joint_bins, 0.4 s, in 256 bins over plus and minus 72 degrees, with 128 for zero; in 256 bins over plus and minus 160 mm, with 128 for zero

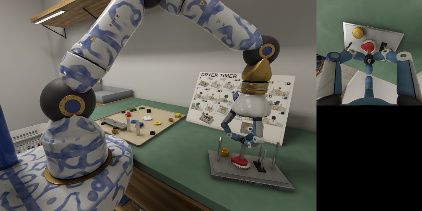R joints 21 32 -38 101 24 54 20, 360 -355 94, 1 -1 -100, 1 -100 1, 23, tips 0 -20 132, 17 9 132, -17 9 132. Torso joints 522. Base. Camera -95 -360 320, 79 54 -29, 57 -82 0

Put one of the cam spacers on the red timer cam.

130 133 131 131 132 121 125 37 128 128 128 128 128 128 128 128 128 128 128 128 128
